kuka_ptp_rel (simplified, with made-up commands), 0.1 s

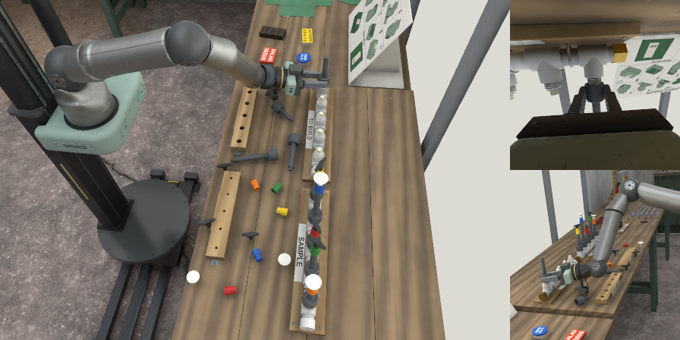R joints 7 68 39 101 5 -66 143, 724 231 96, 97 18 -15, -18 98 -1, 32. Torso joints 536. Camera 700 -746 959, -13 57 -81, 99 15 -5

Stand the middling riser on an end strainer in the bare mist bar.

PTP_REL {A1 -0.04, A2 0.37, A3 -0.11, A4 -0.22, A5 -0.23, A6 -0.09, A7 0.07}
GRIP(22.4)
